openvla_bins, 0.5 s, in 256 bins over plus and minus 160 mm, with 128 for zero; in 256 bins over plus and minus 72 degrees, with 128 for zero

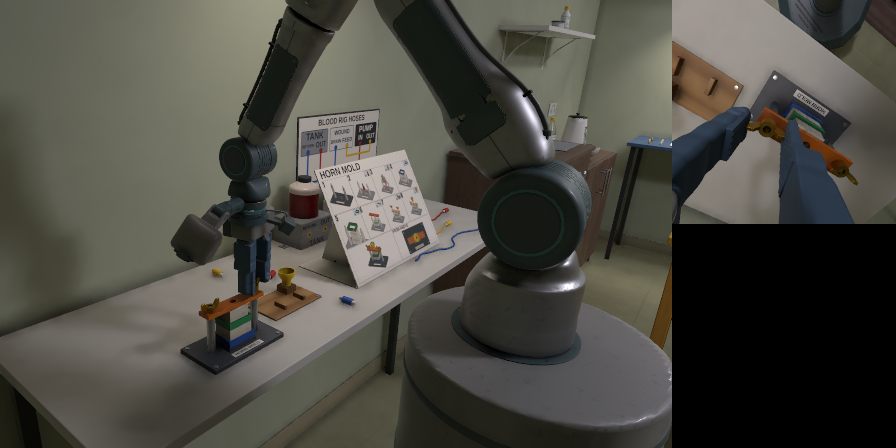R -165 118 950, -6 94 34, -37 29 -88, 37. Base. Camera 542, 5 -94 -33

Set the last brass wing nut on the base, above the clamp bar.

121 126 139 124 220 160 79 128 128 128
